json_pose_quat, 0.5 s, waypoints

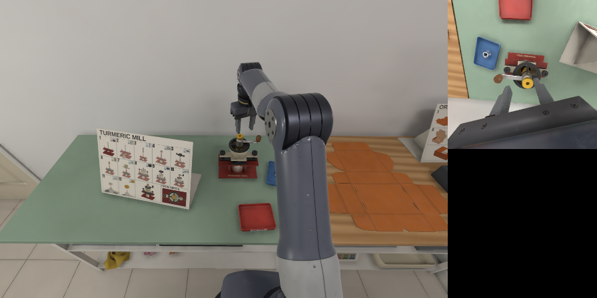R 634 143 282, 0 0 -100, -47 88 0, 48. Base. Camera 22 163 781, 70 7 -71, 11 -99 0
{"arm": {"position": [0.634, 0.143, 0.282], "rotation": [0.000, -0.243, 0.970, -0.002], "gripper": 0.048}, "base": [0.000, 0.000, 0.000]}

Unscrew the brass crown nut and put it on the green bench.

{"arm": {"position": [0.646, 0.160, 0.230], "rotation": [0.003, -0.256, 0.967, 0.001]}}
